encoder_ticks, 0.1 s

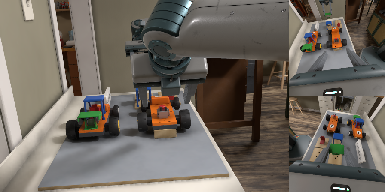R joints 95 71 -106 73 -32 75 -92, 610 -466 110, 14 77 -62, 98 -19 0, 57. L joints 88 34 -88 83 -48 62 -63, 654 18 152, -15 -75 -64, -98 19 0, 82. Torso joints 613. Camera 813 598 343, -18 -94 -29, -98 21 -7
3125,2859,841,2874,1687,2896,1005,57,3050,2429,1046,2992,1497,2754,1332,82,613

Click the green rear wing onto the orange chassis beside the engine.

3209,2858,817,2953,1673,2869,1098,47,3051,2429,1046,2990,1497,2755,1333,82,612
